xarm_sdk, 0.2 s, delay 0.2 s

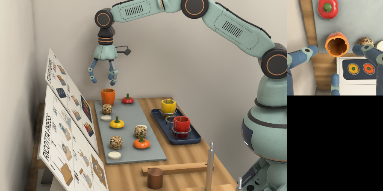R 622 -87 122, 1 0 -100, 34 94 1, 72, tips 0 -44 146, 38 22 146, -38 22 146. Camera 482 1495 616, -1 -94 -33, -100 0 2
arm.set_servo_cartesian([622.2, -87.3, 122.4, 179.7, 0.3, 160.0])
arm.set_gripper_position(429)
arm.move_thumb(0.0, -43.6, 146.2)
arm.move_index(38.2, 22.1, 146.2)
arm.move_middle(-37.9, 22.1, 146.1)

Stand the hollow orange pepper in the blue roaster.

arm.set_servo_cartesian([618.8, -86.8, 116.5, 179.7, 0.3, 170.1])
arm.set_gripper_position(432)
arm.move_thumb(0.0, -43.9, 146.3)
arm.move_index(38.5, 22.3, 146.2)
arm.move_middle(-38.2, 22.3, 146.1)
